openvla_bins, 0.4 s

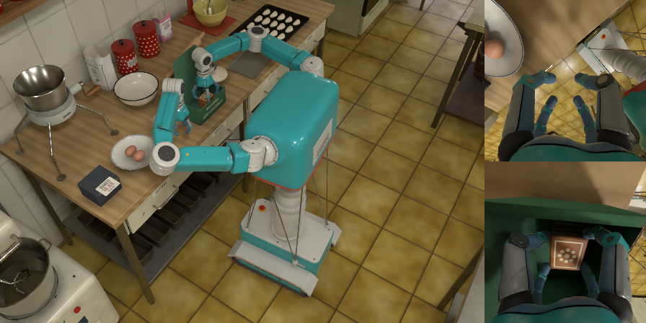R -167 -308 2094, 3 66 75, 27 72 -64, 67, tips 0 -36 123, 42 0 123, 0 43 123, -44 0 123. L -246 -131 1803, 3 65 76, 49 -67 56, 42, tips 0 28 123, 28 0 123, 0 -28 123, -28 0 124. Base. Camera 1446, -3 -65 -76

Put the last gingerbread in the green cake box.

128 128 128 128 127 127 141 128 123 129 140 126 130 128 142 130 114 126 130 128 128 128 128 128 128 85 128 128 128 128 128 128 128 128 128 128 128 128 128 128 128
